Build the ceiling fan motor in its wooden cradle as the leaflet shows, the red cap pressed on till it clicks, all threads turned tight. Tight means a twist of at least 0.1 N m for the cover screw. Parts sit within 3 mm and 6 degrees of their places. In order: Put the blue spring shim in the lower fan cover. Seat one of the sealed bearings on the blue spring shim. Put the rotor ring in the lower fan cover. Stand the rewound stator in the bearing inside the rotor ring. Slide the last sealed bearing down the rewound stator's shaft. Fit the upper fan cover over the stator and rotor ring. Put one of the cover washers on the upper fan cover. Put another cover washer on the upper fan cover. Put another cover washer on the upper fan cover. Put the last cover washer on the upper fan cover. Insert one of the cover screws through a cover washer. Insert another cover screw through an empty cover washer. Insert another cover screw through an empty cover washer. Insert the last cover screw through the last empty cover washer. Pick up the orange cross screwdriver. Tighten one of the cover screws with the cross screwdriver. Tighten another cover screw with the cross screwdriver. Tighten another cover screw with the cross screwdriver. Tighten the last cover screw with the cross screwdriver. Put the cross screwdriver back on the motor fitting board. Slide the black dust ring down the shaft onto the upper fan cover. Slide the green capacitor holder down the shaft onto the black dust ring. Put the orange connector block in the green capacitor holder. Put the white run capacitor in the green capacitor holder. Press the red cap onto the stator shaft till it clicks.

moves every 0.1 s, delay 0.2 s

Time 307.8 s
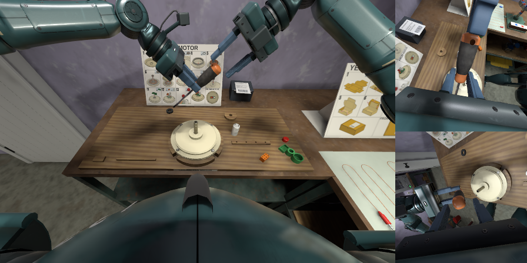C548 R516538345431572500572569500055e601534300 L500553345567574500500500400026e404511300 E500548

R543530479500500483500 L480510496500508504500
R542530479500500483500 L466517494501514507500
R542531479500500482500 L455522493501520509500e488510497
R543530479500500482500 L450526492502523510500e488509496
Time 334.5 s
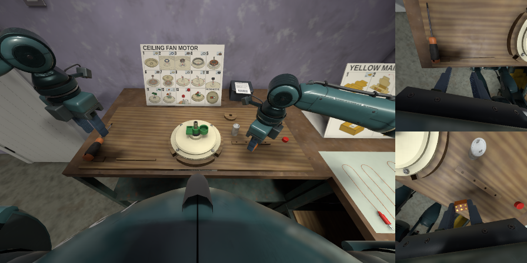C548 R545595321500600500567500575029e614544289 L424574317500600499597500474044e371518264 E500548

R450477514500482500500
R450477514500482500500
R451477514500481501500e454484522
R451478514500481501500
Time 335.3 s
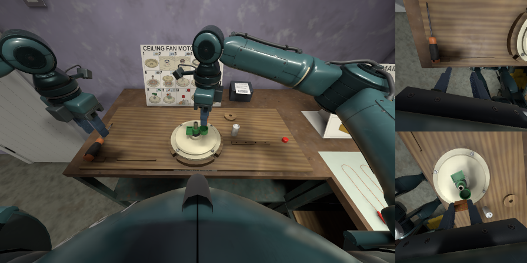C548 R502576333501600499516501599029e573535313 L424575317500600499597500474044e371519264 E500548

R492524504
R498520501
R500511500
hold
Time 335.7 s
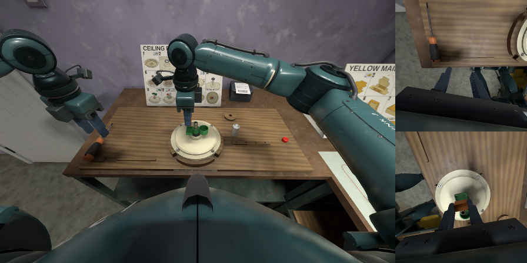C548 R491582336500600500502500600029e562538314 L424575317500600499596500474044e371519264 E500548

hold
hold
hold
R501506500500499500500
R501512499
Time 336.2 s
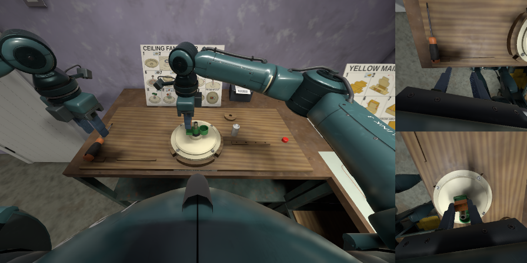C548 R491585336500600500502500600029e562539314 L424575317500600500596500474044e371519264 E500548

R501512499
R501509500
R500507500
R500506500
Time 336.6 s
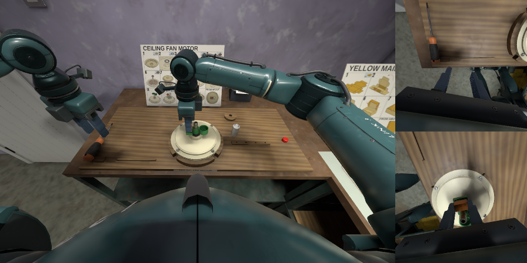C548 R491589336500600500501500600029e563541314 L424575317500600499597500474044e371519264 E500548

hold
R500501500
hold
hold
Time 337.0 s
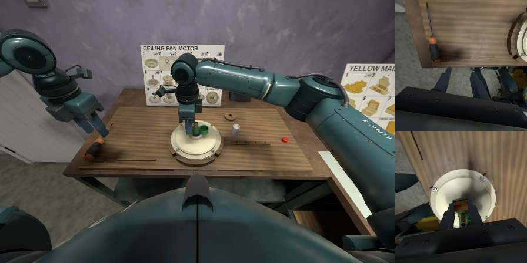C548 R491591336500600500501500600029e563543314 L424575317500600500597500474044e371519264 E500548

R500500500500500500513
hold
hold
hold
R500493500
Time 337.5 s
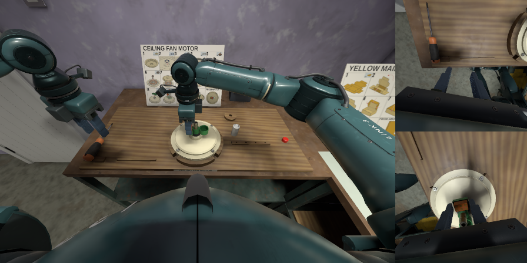C548 R491591336500600500501500600042e563543314 L424575317500600500597500474044e371519264 E500548

R500480500e499486501
R507470502
R519469504500502500500
R533479508500503500500
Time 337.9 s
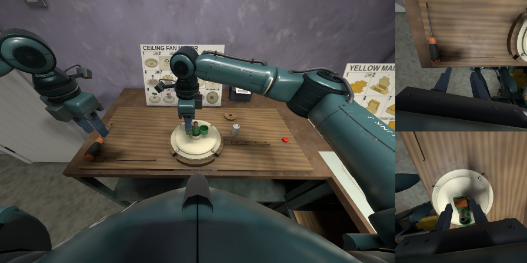C548 R491585336500600500501500600042e563540314 L424574317500600499597500474044e371518264 E500548

R545493511500504500500
R550506512500505500500
R551515512500505500500
R550518512500505500500e539506486
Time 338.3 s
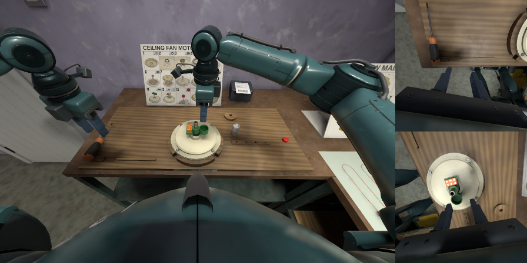C548 R507578340500600500506500600042e574536313 L424574317500600500596500474044e371518264 E500548

R550519513500505499500
R546517512500505499500
R540516510500504500500
R530515507500503500500
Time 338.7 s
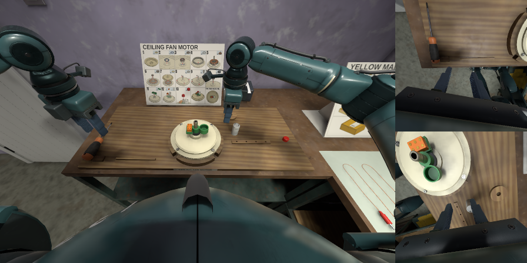C548 R528585345500600500513500599042e591538307 L424573317500600500596500474044e371518264 E500548

R516514504
R506511502
hold
hold
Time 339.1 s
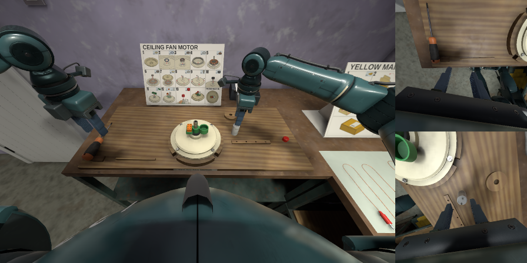C548 R539591348500600500517500599042e598542302 L424573317500600500596500474044e371518264 E500548

hold
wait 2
R501508501
R501517502
R501522501
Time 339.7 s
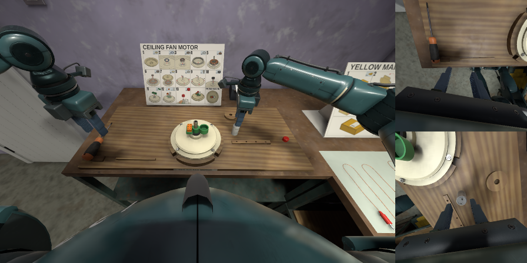C548 R539592348500600500517500599042e599542302 L424574317500600499596500474044e371518264 E500548

R500521501
R500517500
R500512500
R500506500
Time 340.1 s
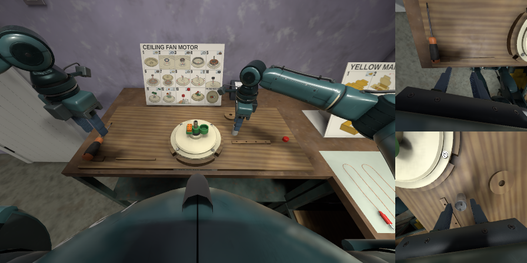C548 R540600348500600500517500599042e599546301 L424574317500600499596500474044e371518264 E500548

R500502500
R500500500
hold
R500499500500500500473
hold
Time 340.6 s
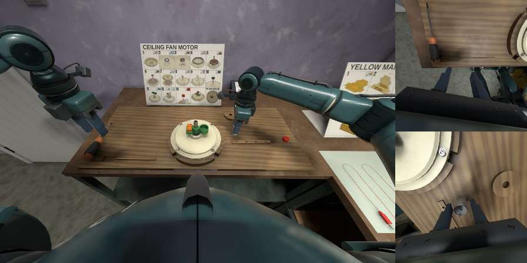C548 R540604348500600500517500599042e599548301 L424574317500600500596500474044e371518264 E500548

R500500500
hold
hold
hold
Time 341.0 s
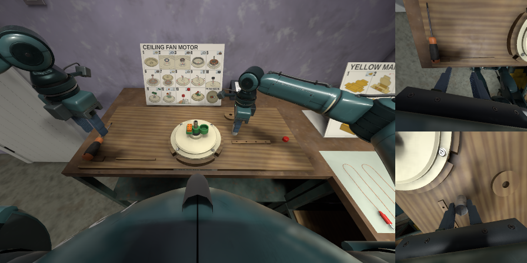C548 R540603348500600500517500599027e599548301 L424574317500600500596500474044e371518264 E500548

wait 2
R497486499500498500500
R491472497500496500500
R477465492500490500500e487482510
R466465488500484500500e482481512
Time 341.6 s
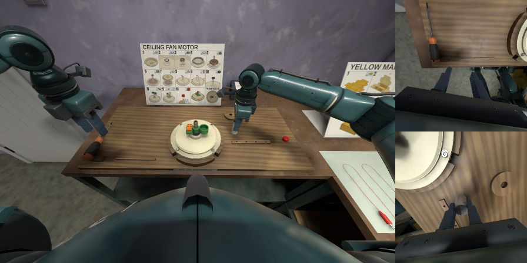C548 R539599348500600500515500599026e598547301 L424574317500600499596500474044e371518264 E500548

R460465486500481500500
R459466486499481500500
R458467486500481500500
R459468486500481500500
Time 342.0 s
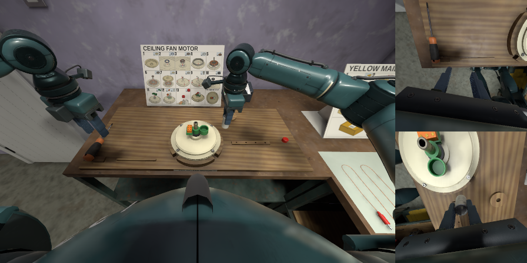C548 R524586343500600500491500600026e591541306 L424575317500600499597500474044e371519264 E500548

R464477487500482500500
R470488490500486500500
R482502494500492500500
R493511498500497501500
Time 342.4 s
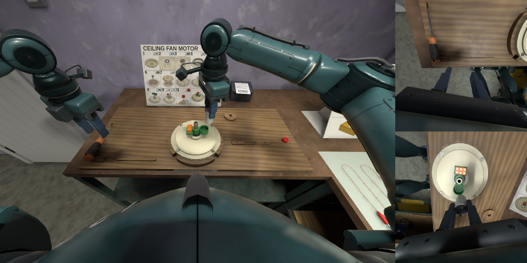C548 R508574337500600500465500594026e578535312 L424575317500600499597500474044e371519264 E500548

R500510500
hold
hold
hold
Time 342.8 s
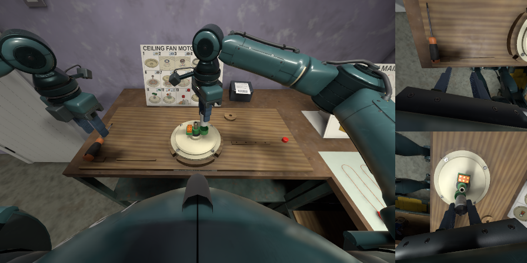C548 R505577336500600500461500592026e575536312 L424575317500600499596500474044e371519264 E500548

hold
R500509498500499500500
R500516497
R500516498499499499500
R500511500e500502500
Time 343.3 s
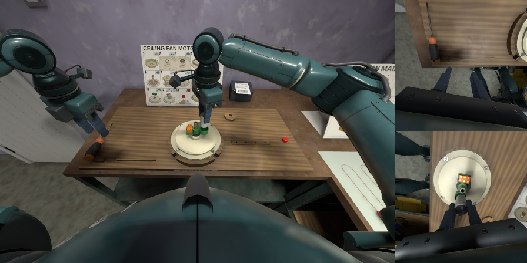C548 R505580336500600500460500592026e575537312 L424575317500600500597500474044e371519264 E500548

R499507500500500500500
hold
hold
hold
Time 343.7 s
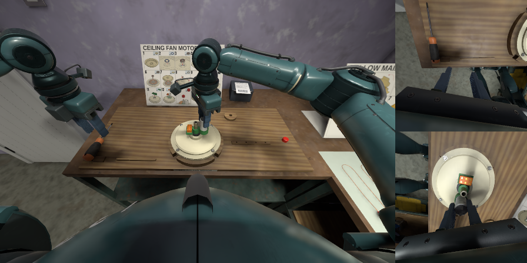C548 R504583336500600500459500591026e575538312 L424574317500600499597500474044e371519264 E500548

R501503500
R501506500
R500507500501499500500
R499506500
hold
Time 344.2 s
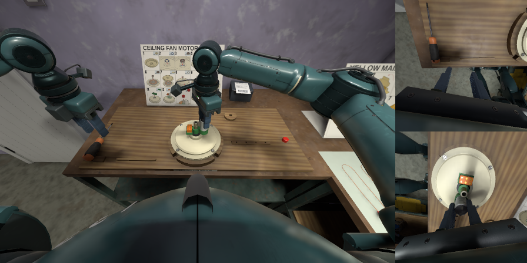C548 R505585336500600500460500591026e576539312 L424574317500600500597500474044e371519264 E500548

hold
R500501500500500500510
hold
hold
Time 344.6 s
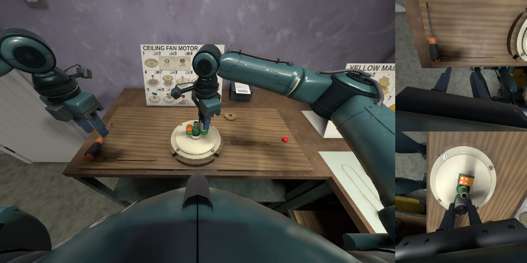C548 R505586336500600501459500591026e576540312 L424574317500600500596500474044e371519264 E500548

hold
R500498500
R500486500
R503473500
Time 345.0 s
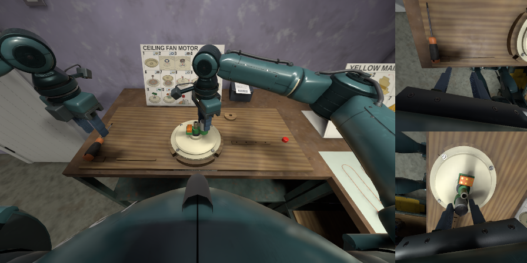C548 R505586336500600501459500591036e576540312 L424574317500600499596500474044e371519264 E500548

R516472500500502500500
R532480501499505500500
R545496502499507500500
R550511502500507500500e545505481
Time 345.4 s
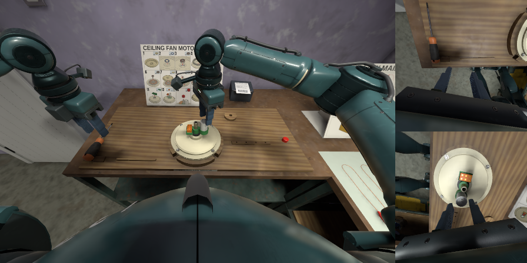C548 R507578336500600501460499592036e578536312 L424575317500600500596500474044e371519264 E500548

R553519502500507500500
R553519502500508500500
R553518502500508500500
R553518502500507500500
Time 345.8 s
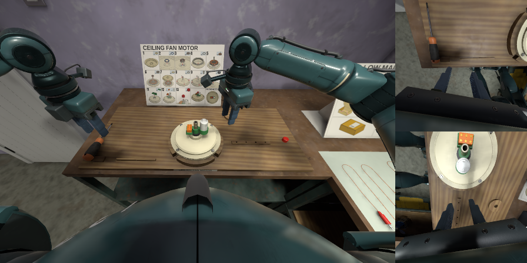C548 R528580336500600500470500595036e595537304 L424574317500600499596500474044e371519264 E500548

R554518502500507500500
R553518502500508499500
R553518501499508499500e526503470
R553518502499508500500e523500471
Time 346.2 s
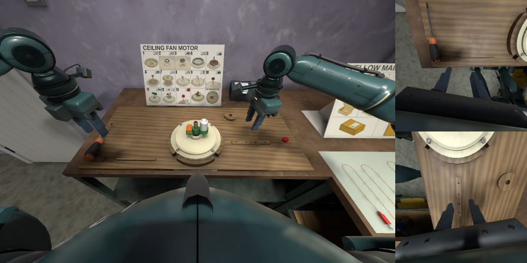C548 R551588337499600500480500598036e611542292 L424574317500600500596500474044e371519264 E500548

R553518502500508500500
R553518502500507500500
R547516501500506500500
R539515501500506499500
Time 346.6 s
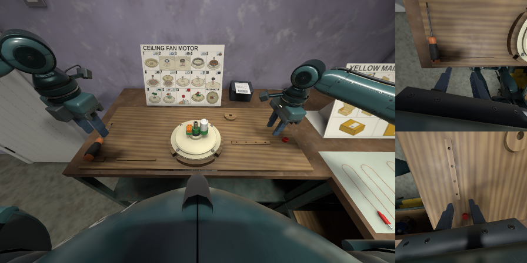C548 R574596338499600499493501600036e621543279 L424575317500600499597500474044e371519264 E500548

R525515501500504499500
R512513501
R504508500
R501503500
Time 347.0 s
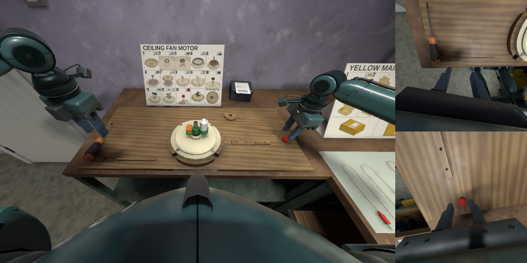C548 R591603338500600499500501600036e625544272 L424574317500600500597500474044e371519264 E500548

hold
hold
hold
R499507501501501500500
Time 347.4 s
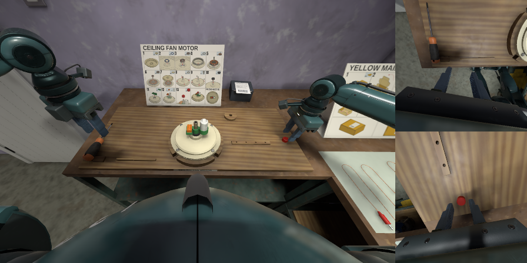C548 R592605338500600499500501600036e625545271 L424574317500600500597500474044e371519264 E500548

R499514502
R500516501
R501512500
R500506500
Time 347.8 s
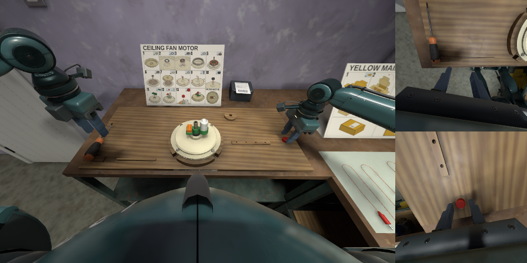C548 R591609339500600500501500600036e625546272 L424574317500600500596500474044e371519264 E500548

hold
hold
hold
R500500500500500500464
hold
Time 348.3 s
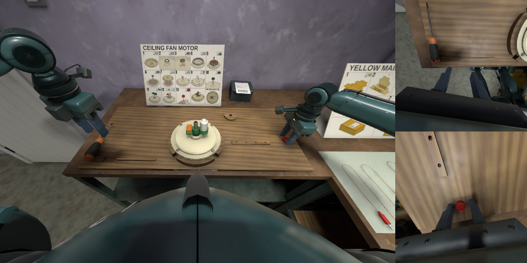C548 R592611339500600500501500600036e625547272 L424574317500600500596500474044e371519264 E500548

hold
hold
hold
hold
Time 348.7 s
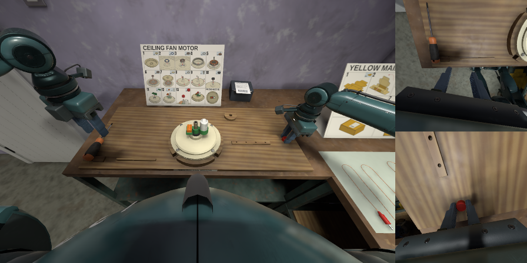C548 R592611339500600500501500600022e625547272 L424574317500600500596500474044e371519264 E500548

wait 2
R496488499
R490476499
R476473499
R461477499e491492518
R453479499e488493522
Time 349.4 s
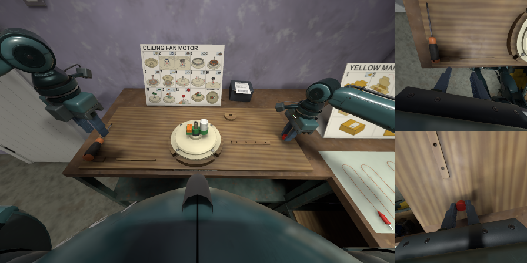C548 R590606339500600500501500600022e625546272 L424574317500600500597500474044e371519264 E500548

R452480499
R451481499
R451481498
R451480499
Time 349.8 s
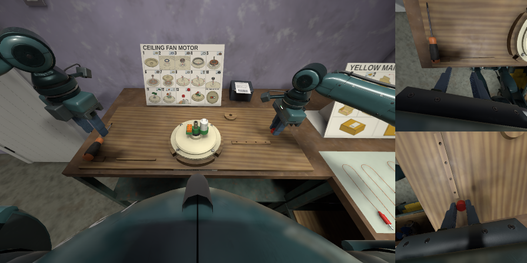C548 R571596338500600500501500600022e620543281 L424574317500600499596500474044e371518264 E500548

R452481499
R452481499
R451481498
R451481498e466488526
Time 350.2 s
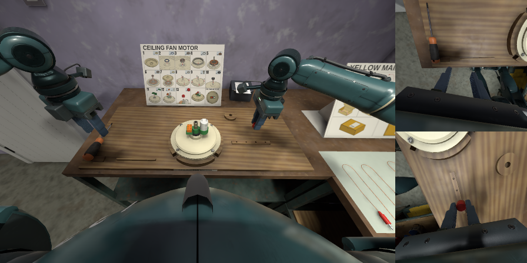C548 R550588338500600500501500600022e610542293 L424574317500600500596500474044e371518264 E500548

R452481499
R452481498
R452482498
R451484499500499501500
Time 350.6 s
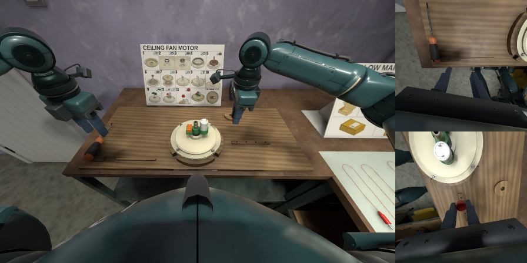C548 R529579337500600500502500600022e596537304 L424574317500600500596500474044e371518264 E500548

R451488499
R456492498500500500500
R463496498
R477503500
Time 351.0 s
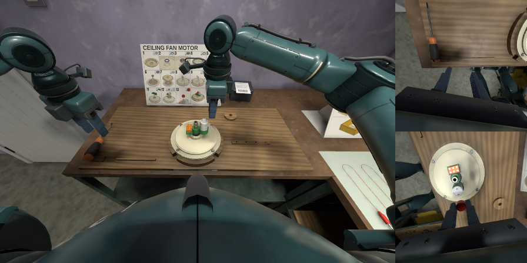C548 R508573336500600500501500600022e578534312 L424574317500600499597500474044e371518264 E500548

R489509500
R497508500
hold
R500500500
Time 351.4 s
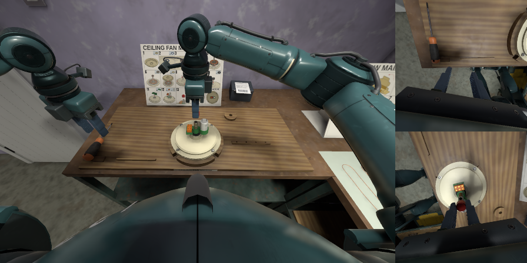C548 R497573336500600500501500600022e568533314 L424574317500600499596500474044e371518264 E500548

hold
hold
R500507500
R501514500e502505500
R501516500e502505500
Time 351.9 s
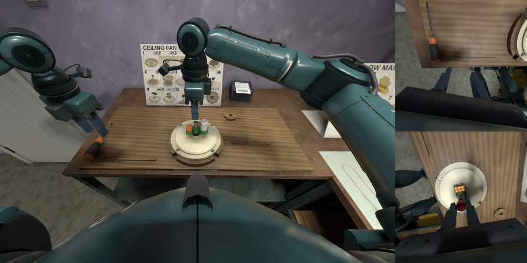C548 R497574336500600500501500600022e567534314 L424574317500600500596500474044e371518264 E500548

R500512500e501504500
R500509500
R500506500
R500504500
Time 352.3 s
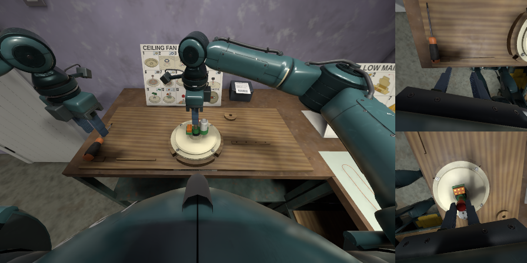C548 R497580336500600500501500600022e568536314 L424574317500600499597500474044e371518264 E500548

hold
R500500500
hold
R500500500
R500503500
R500506500
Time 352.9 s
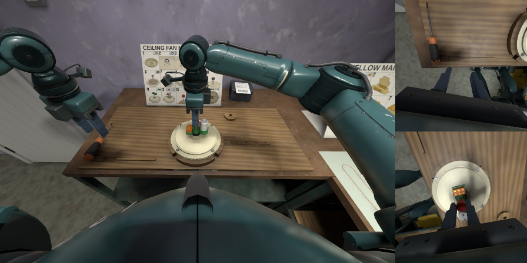C548 R497582336500600500501500600022e568537314 L424574317500600500597500474044e371518264 E500548

R500508500
R501508500
R501509500
hold
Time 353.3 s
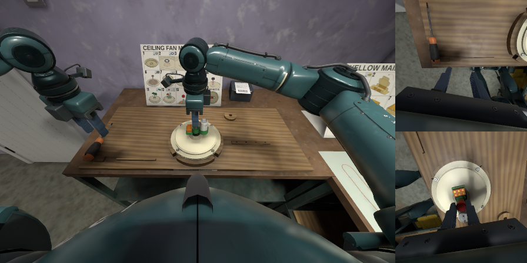C548 R497583336500600501501499600022e568538314 L424574317500600500597500474044e371519264 E500548

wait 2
R500503500
R500498500
hold
R501497500
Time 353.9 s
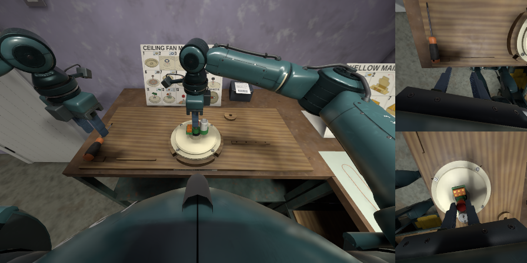C548 R497583336500600501501499600022e569538314 L424574317500600500596500474044e371519264 E500548

hold
hold
R500500500
hold
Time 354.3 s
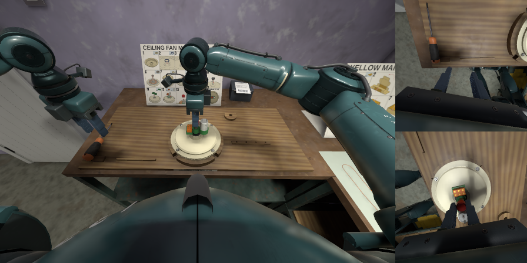C548 R497583336500600500501500600022e569538314 L424574317500600499597500474044e371518264 E500548

hold
hold
R500500500500500500518
hold
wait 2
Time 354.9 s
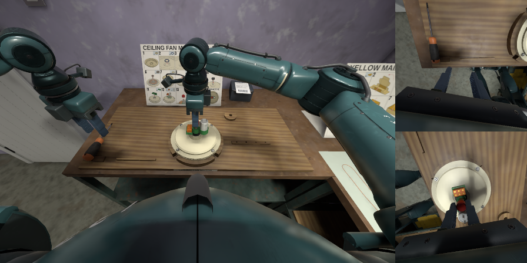C548 R497583336500600500501500600022e569538314 L424574317500600500596500474044e371518264 E500548

R500499500
R500489500
R501476500
R516476496
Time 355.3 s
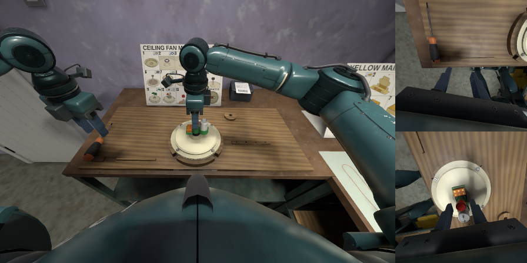C548 R497583336500600500501500600040e569538314 L424574317500600499596500474044e371518264 E500548

R535486491
R548495489e547491487
R552499488e550487482
R551499488 L500500500
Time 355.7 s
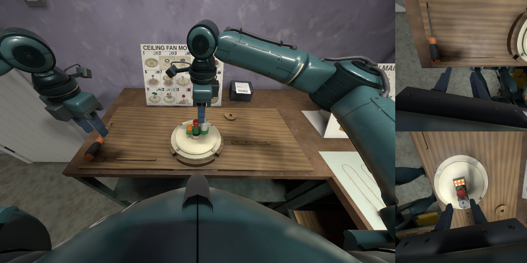C548 R504575334500600501501499600040e575535312 L424574317500600499596500474044e371519264 E500548

R551500487
R551500487
R552501488
R552500488
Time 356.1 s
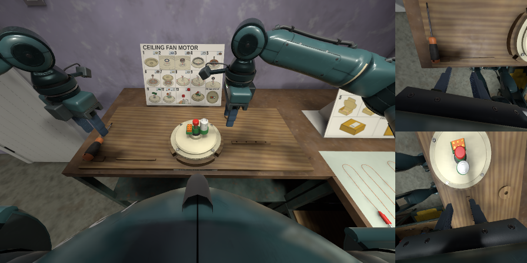C548 R526574329499600501501499600040e597532303 L424574317500600500596500474044e371518264 E500548

R552500488
R551500487500500499500e534500461
R550500487e531499459
R545500489
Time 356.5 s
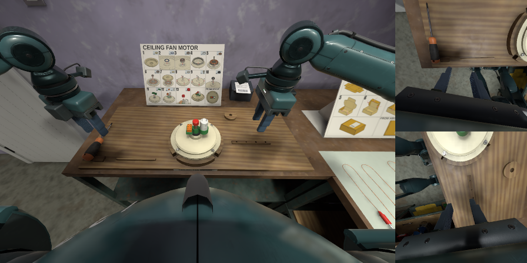C548 R549574323499600500501500600040e614534289 L424574317500600500596500474044e371518264 E500548

R539501491
R530500493
R520500495
R510500498
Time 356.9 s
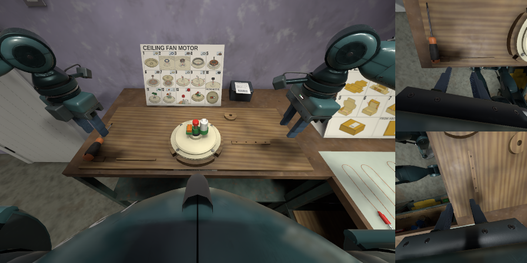C548 R568574319500600500501500600040e626535272 L424574317500600499597500474044e371518264 E500548

hold
hold
hold
hold
